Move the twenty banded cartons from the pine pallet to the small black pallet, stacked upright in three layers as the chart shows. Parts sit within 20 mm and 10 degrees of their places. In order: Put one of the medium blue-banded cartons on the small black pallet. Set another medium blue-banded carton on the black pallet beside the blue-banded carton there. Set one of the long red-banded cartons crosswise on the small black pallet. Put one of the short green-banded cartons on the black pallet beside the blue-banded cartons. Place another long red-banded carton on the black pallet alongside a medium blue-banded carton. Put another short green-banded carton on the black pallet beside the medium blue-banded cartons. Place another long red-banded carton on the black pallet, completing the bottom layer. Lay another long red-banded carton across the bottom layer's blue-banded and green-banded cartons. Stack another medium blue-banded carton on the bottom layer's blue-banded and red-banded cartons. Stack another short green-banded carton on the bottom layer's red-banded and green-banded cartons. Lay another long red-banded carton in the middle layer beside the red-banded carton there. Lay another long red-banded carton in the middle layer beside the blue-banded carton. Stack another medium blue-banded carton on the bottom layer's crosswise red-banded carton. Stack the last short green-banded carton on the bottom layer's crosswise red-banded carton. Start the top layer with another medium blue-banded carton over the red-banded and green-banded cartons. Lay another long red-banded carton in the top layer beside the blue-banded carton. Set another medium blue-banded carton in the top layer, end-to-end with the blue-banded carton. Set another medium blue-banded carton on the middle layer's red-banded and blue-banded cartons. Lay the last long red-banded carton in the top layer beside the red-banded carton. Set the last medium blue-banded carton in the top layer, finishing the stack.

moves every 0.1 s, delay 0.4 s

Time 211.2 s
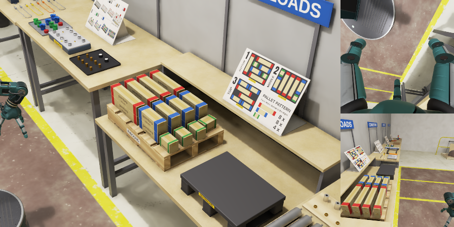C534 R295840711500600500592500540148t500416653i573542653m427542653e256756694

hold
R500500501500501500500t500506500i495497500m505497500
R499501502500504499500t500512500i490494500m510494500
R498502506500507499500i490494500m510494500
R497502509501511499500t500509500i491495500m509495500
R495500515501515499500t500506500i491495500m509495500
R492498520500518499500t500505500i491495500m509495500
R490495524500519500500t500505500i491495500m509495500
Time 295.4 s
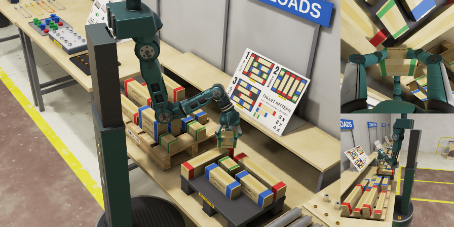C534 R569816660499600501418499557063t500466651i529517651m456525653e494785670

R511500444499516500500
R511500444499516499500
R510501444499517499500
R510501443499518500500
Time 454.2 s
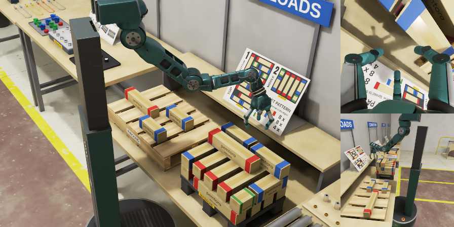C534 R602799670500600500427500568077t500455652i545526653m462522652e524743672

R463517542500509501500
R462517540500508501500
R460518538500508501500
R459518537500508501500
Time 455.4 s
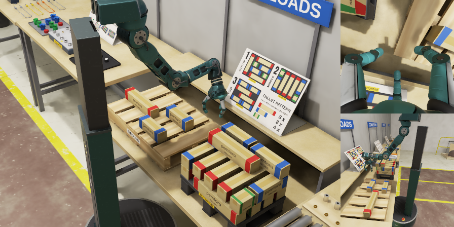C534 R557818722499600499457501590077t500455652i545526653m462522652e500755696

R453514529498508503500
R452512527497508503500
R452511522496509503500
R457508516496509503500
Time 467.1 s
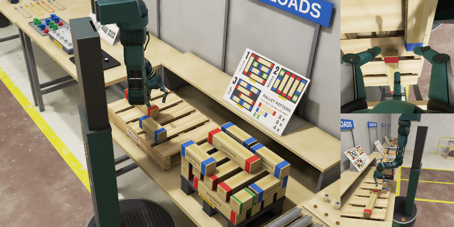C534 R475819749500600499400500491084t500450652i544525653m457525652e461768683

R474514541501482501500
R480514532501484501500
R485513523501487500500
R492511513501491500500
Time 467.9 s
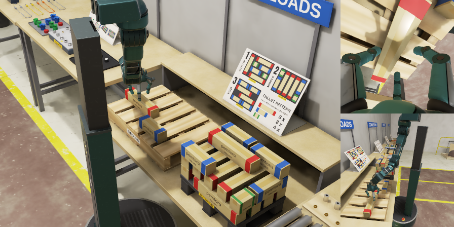C534 R454830783500600499416500446084t500450652i544525653m457525652e453757710

R500500500
R500501500t500497500i502501500m497502500
R500505500t500493500i506504500m493504500
R500510500t500493500
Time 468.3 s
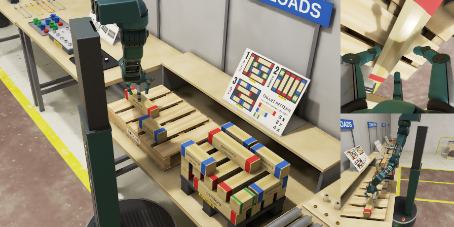C534 R453832785500600500419500441084t500450652i544525653m457525652e452756712

R500515500
R500519500
R500516500
R500510500
R500505500
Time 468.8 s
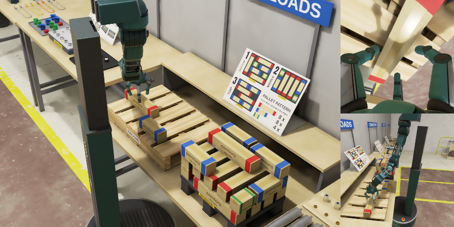C534 R453834785500600500419500441095t500444653i548528653m452528653e452755713

hold
hold
hold
Rt500506500i495497500m505497500
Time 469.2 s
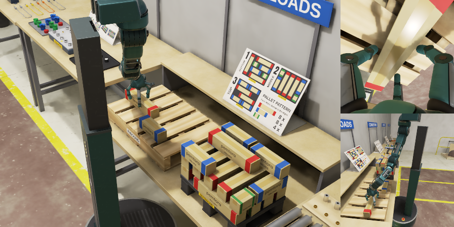C534 R453840785500600500419500441098t500442652i549529653m450529653e451752717

Rt500512500i491495500m510494500
Rt500512500i490494500m510494500
Rt500511500i490494500m510494500
Rt500498500i490494500m510494500
Ri501500500m510494500
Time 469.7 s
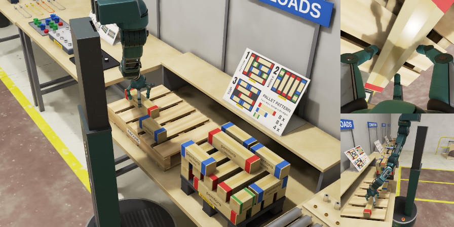C534 R453841785500600500419500441097t500443653i549528653m450529653e451752717

Rt500506499i496497499m504498499
Rt500517497i490494497m508495497
Rt500524495i479488493m515490494
Rt500523495i480488493m517489494
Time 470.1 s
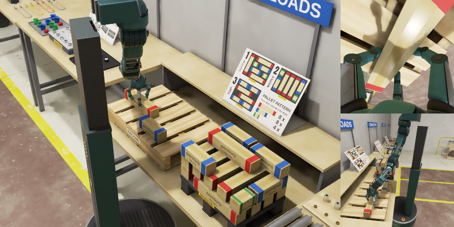C534 R453841785500600500419500441076t500452653i539523653m460523653e451752717

R500496500i481488494m516489495
R501491500t500521496i484489496m514490496
R508483498500503500500i486490496m513490496
R519476493500507499500i487490496m512490496
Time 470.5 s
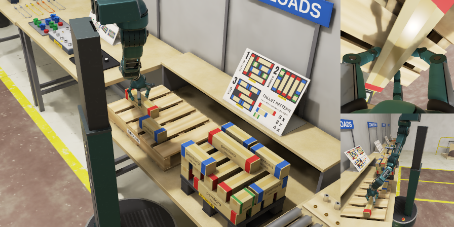C534 R453841785500600500419500441071t500451652i536521652m465520652e451752717

R530471483500512499500i483490494m516491494
R538470474500516500500
R540473468500518501500
R540476466500517500500
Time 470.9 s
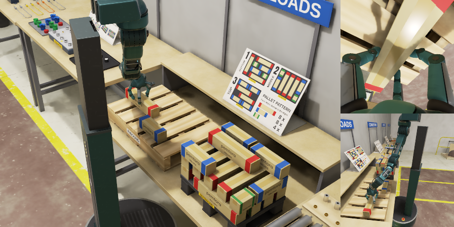C534 R454838784500600500418500442067t500450653i533519651m467519651e452754714

R540478464500517500500i485491495m514492496
R539479462500517500500
R538480460499517499500
R537481459499517499500
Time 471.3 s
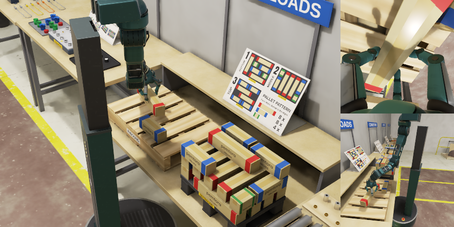C534 R468827775500600500408500461065t500449653i531518651m469518650e459762702

R537481459500517499500
R536482459500517499500i487491495m513492496
R536482458499517499500
R535482457499517500500
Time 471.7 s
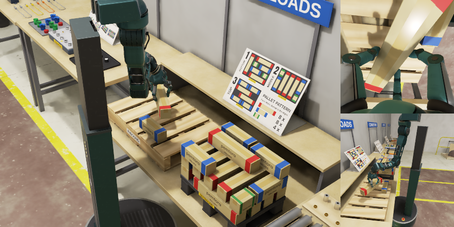C534 R484818759499600500401499484065t500449653i531518651m469518651e464767690

R534482457500517500500
R534482456500517499500
R535482456499517499500
R535482456499518499500
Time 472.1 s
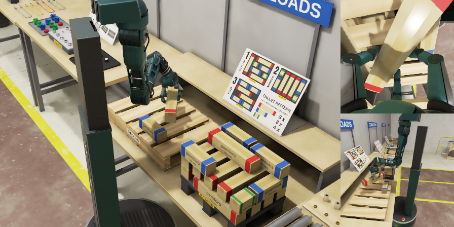C534 R499811741500600500400500508065t500449653i531518651m469518651e466769680

R534482457499518499500
R534482456499517499500
R534482456499517499500
R534482455499518499500
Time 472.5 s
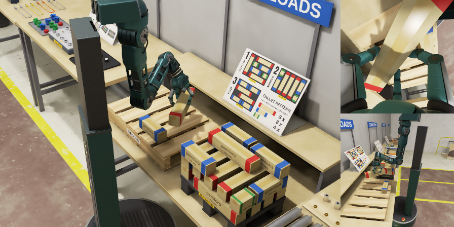C534 R513804723499600501405499532065t500449653i531518651m469518651e467770674

R534483455499518499500
R534484454499518499500
R534484454499518498500
R533485454498518498500
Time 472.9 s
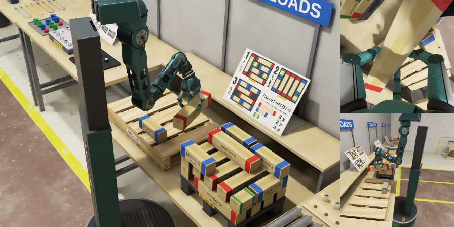C534 R526797705499600501416499554065t500449653i531518651m469518651e470770673

R532488453498519499500
R532491453499520499500
R531494454499520499500
R530496454499520499500
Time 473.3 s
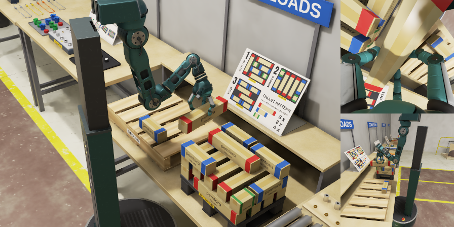C534 R539791686499600501433499574065t500449653i531518651m469518651e478768673

R528497456499520500500
R527498458499520500500
R525498459499520499500
R524498459499520499500
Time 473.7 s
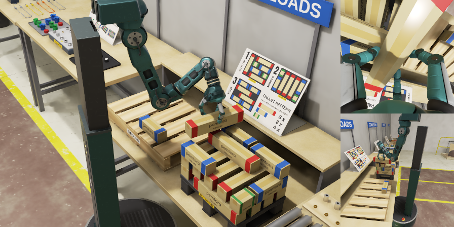C534 R552788667500600501456499590065t500449653i531518651m469518651e489766671

R522498460499520499500
R521498462499520500500
R519498464499520500500
R518498465499520500500
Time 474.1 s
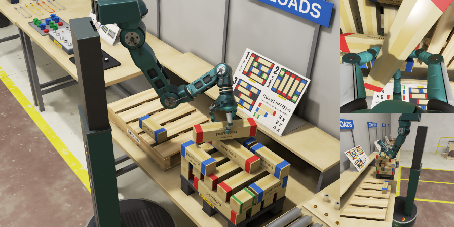C534 R562788649499600501483499599065t500449653i531518651m469518651e501761666

R516499466499520499500
R515499468499520499500
R513499470499520500500
R510499472500520501500
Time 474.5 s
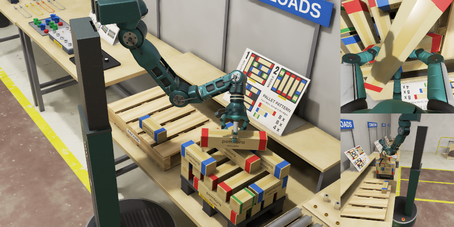C534 R571788633499600501512499599065t500449653i531518651m469518651e513754658

R506499475500520502500
R503500479500519503500
R499501485500519504500
R494503490500518506500
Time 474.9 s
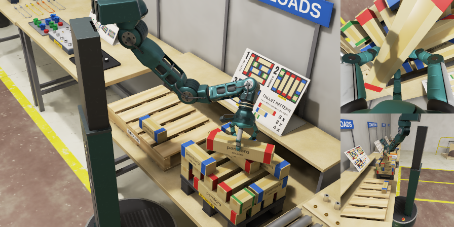C534 R578788619499600500540500592065t500449653i531518651m469518651e522744651

R491503494499516506500
R490503498499514505500
R490503500500511504500
R492502501500507503500
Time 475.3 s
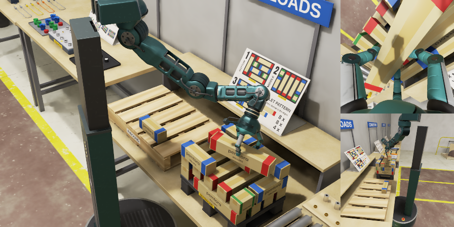C534 R579789610495600502564502577065t500449653i531518651m469518651e530732643

R495501501500504502500
hold
hold
R500498501
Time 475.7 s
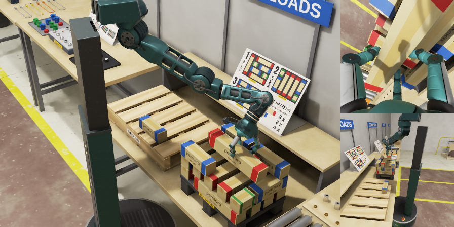C534 R575791609489599503578507562065t500449653i531518651m469518651e534724640

R500498501500500501500
hold
hold
hold
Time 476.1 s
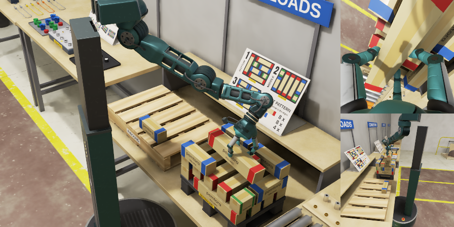C534 R574792609487599504580508559065t500449653i531518651m469518651e534723639

R500501500499500498500
R501505501499500496500
R500512501498500494500
R499517501497500492500
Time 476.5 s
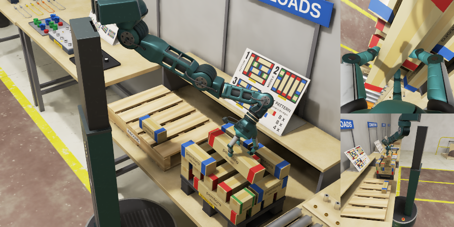C534 R574792609486599504580509559065t500449653i531518651m469518651e535721639

R498524501498500494500
R499527501499500496500
R500526500
R500523500
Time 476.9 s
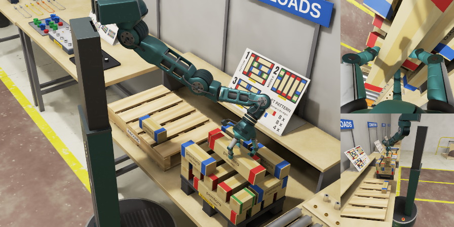C534 R574795609493600502581505559065t500449653i531518651m469518651e532728640

R500514500
R499507500
hold
hold
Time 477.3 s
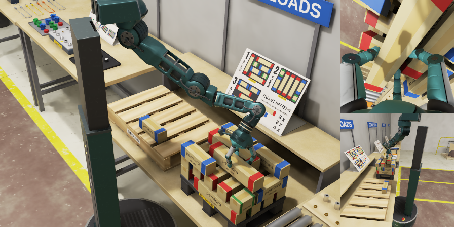C534 R574807609498600500581501559065t500449653i531518651m469518651e529733641

hold
hold
hold
R500499500t500518497i489494496m511494496
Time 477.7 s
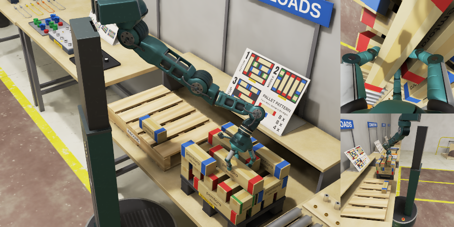C534 R574810609498600500581501559065t500449653i531518651m469518651e531729641

Rt500506499i496498499m504498499
R500497500t500499500i501500500m499500500
R500496500t500499500i501501500m499501500
R500495500t500499500i502501500m498501500
R500494501t500499500i502501500m497501500
R501485503t500498500i504502500m496502500
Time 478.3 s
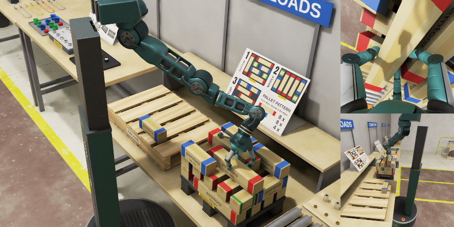C534 R574810609498600500581501559066t500448652i531518651m469518651e532728641

R504476508t500498500
R515476522501501499500t500498500m498501500
R524483536501502498500t500501500i507504501m493504501
R528490546501502497500t500503500i507504501m493504501
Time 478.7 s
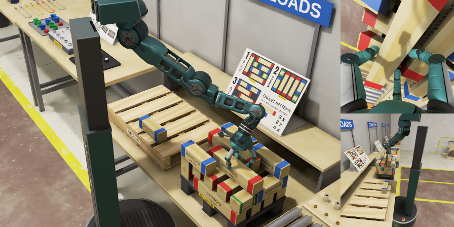C534 R574807609498600500581502559071t500445653i533519651m467519651e530730641

R526496551501502496500t500504500m493504501
R523498553501502495500t500505500i504502501
R520498554501502494500i502501500
R517498554502503494500
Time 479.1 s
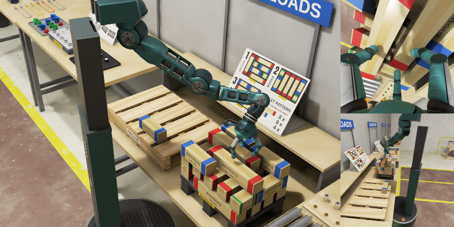C534 R581799620500600501582499558079t500444653i538522652m462522652e532730645

R515499555502503494500
R513499556502504495500
R510500557502505495500
R506501557502506495500
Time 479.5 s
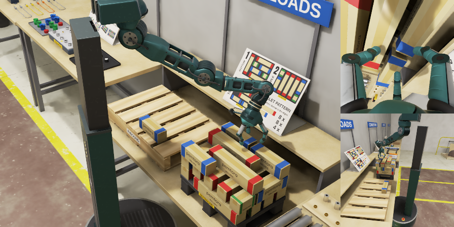C534 R591798642508600501583493555083t500449653i543525652m457525652e537726656

R502503557503508496500
R495507556503509497500
R488512554503510499500
R479520548503511501500
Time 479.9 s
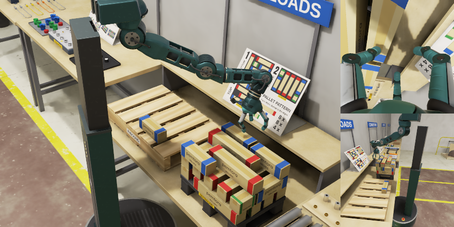C534 R596798665515599503586485549083t500449653i543525652m457525652e538724668

R473525542502511503500
R467529535501511505500
R463530531501511506500
R460532527501511506500
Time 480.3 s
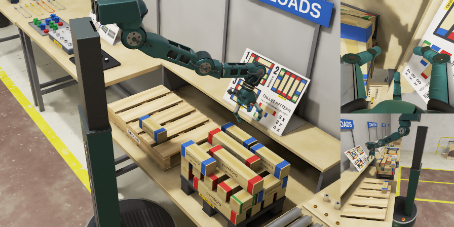C534 R594801688519598504591481537083t500449653i543525652m457525652e536726679

R459531526500511506500
R458530524500511505500
R456529523500511504500
R454528521501511504500
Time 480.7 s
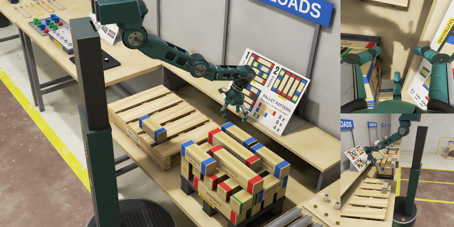C534 R579814703513599502597487521083t500449653i543525652m457525652e530732686

R453525521501511503500
R450522518501511502500
R448518516501510501500
R446513514501510501500
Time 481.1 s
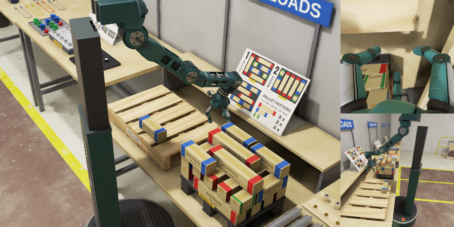C534 R562826713506600500600494505083t500449653i543525652m457525652e520743689

R444508512501510501500
R443503508501509501500
R443499505501508501500
R443494502500507501500
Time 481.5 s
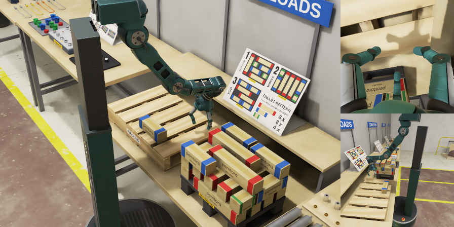C534 R541835720504600500599496490083t500449653i543525652m457525652e503756688

R443491500500506501500
R444489499500506501500
R444489497501506502500
R445492496501506502500
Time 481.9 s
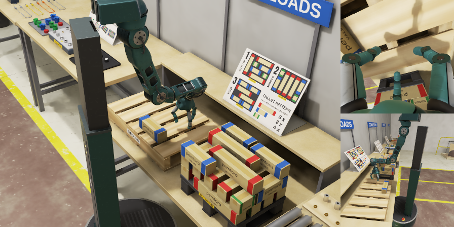C534 R517835724503600500597497477083t500449653i543525652m457525652e483766681

R447495495500505502500
R454499495500505502500
R463503495500505501500
R474505496501505501500
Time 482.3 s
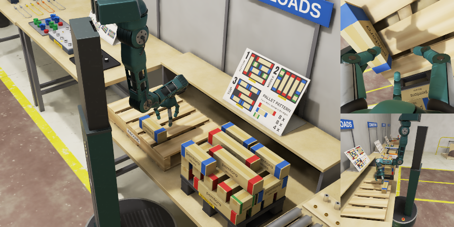C534 R493831723501600500595499469083t500449653i543525652m457525652e467770670

R483505498501504500500
R492503499
hold
hold
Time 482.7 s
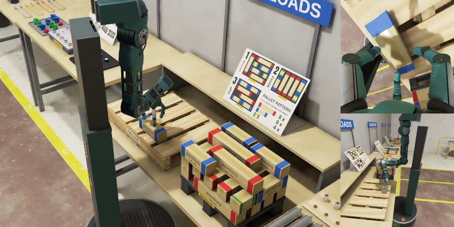C534 R475831721500600499592499462083t500449653i543525652m457525652e458770659

hold
R500505501t500495500i505503500m495503500
R500510501t500493500i507504500m493504500
R501515500
R501518500
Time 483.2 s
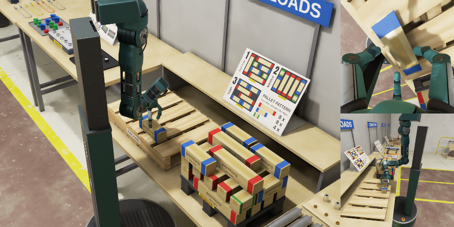C534 R472832721500600500591500459083t500449653i543525652m457525652e457769655

R500516500
R500512500
R500506500
R500502500
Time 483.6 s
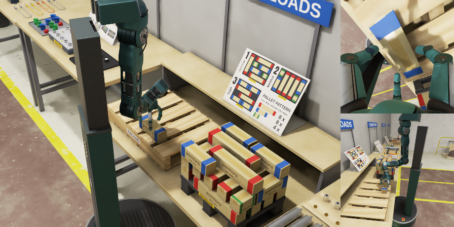C534 R472836721500600500591500459096t500443653i549528652m452528652e457769656

hold
hold
hold
Rt500503500i497498500m503498500
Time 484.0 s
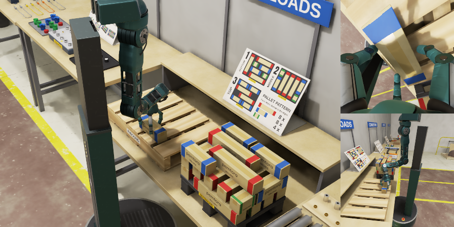C534 R472841721500600500591500459098t500443653i550529652m450529652e458770657

Rt500509500i492496500m508496500
Rt500512500i489494500m511494500
Rt500511500i489494500m511494500
Rt500511500i490494500m510494500
Rt500512500i501500500m499500500
Rt500506499i491495499m507496499
Rt500510497i482489496m516491496
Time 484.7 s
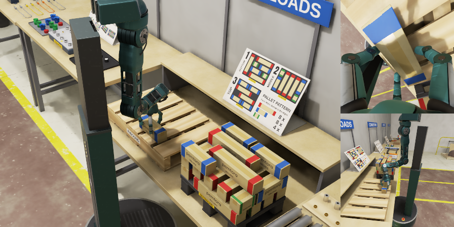C534 R472841721500600500591500459084t500450653i544525652m456525652e458770657

R500499500t500513495i472484492m523487493
R501494500500501500500m519489494
R502487500500502500500t500516495i471483492m520488493
R507483498500507501500t500515496
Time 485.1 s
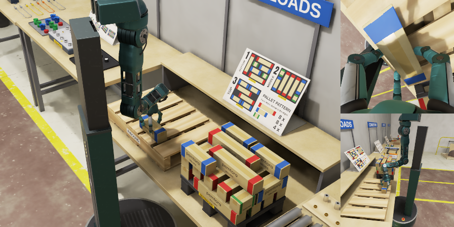C534 R472841721500600500591500459074t500459653i543525653m461522652e458770657

R513481494500513501500
R520478491500517500500t500511497
R524476489500519499500t500511497
R527476487500520499500
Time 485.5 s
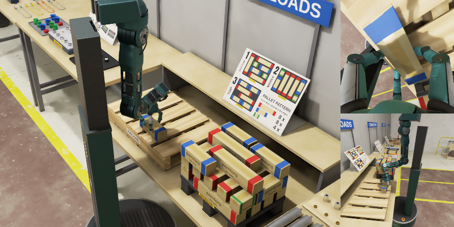C534 R473838721500600500591500458065t500463651i543525652m468518651e457770656

R529477486499520500500
R530477484499520500500
R530477483499520499500
R529478481500520499500
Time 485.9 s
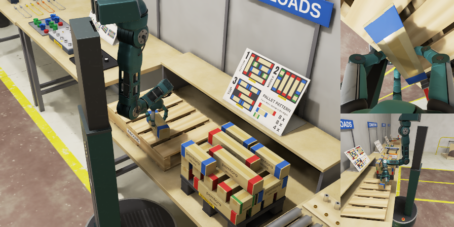C534 R480830717499600500579501439062t500466651i544525653m471517651e454769655

R528478480500520499500
R527479479499520499500
R525479478499520499500
R524480477499520499500
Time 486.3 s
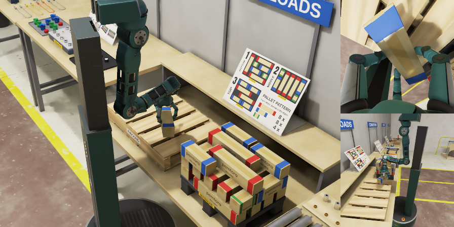C534 R492820711499600500559501419062t500466651i544525653m471517651e451769657

R523480476500520499500
R523481475500520500500
R522480474499520500500
R522481474499520499500
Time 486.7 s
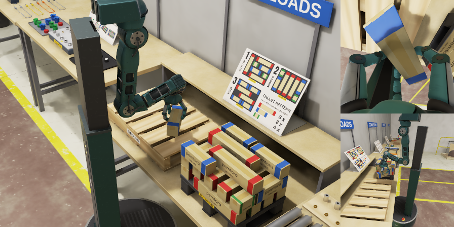C534 R503812702499600500533500406062t500466651i544525653m471517651e450769660

R521481474499520499500
R521481474499520499500
R521481473499519500500
R520482472499519500500
